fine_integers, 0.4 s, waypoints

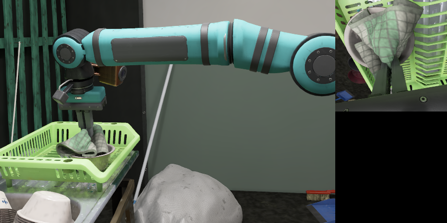R 948 587 121, 15 -15 -98, 72 70 0, 5. Camera 79 1006 371, 77 -61 -21, -63 -78 -2
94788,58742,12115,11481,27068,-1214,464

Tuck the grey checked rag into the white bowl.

95520,57206,11147,10308,24304,-2787,289
